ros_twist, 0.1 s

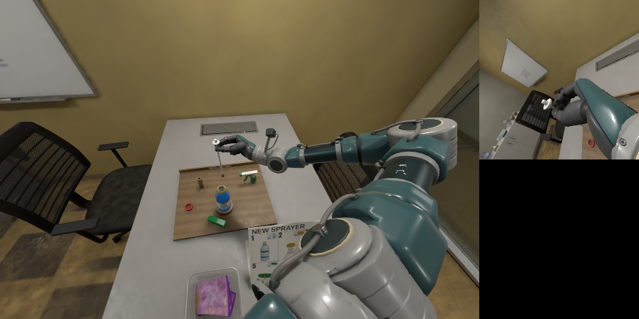R 514 -282 449, 49 87 -9, 86 -50 -8, 0, tips 16 39 124, 23 53 125, 7 54 125, -10 43 56, -22 42 51. Base. Head -39 47. Camera 113 -56 871, 53 -43 -73, -63 -78 0

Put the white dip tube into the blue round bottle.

twist: {linear: {x: -0.011, y: 0.012, z: -0.095}, angular: {x: 0.09, y: -0.10, z: 0.03}}
gripper: {position: 0.000}
thumb: {thumb_x: 0.000, thumb_y: 0.000, thumb_z: 0.000}
index: {index_x: 0.000, index_y: 0.000, index_z: 0.000}
middle: {middle_x: 0.000, middle_y: 0.000, middle_z: 0.000}
ring: {ring_x: 0.000, ring_y: 0.000, ring_z: 0.000}
little: {little_x: 0.000, little_y: 0.000, little_z: 0.000}
cmd_vel: {linear: {x: 0.000, y: 0.000}, angular: {z: 0.00}}
head: {pan: 0.00, tilt: 0.00}
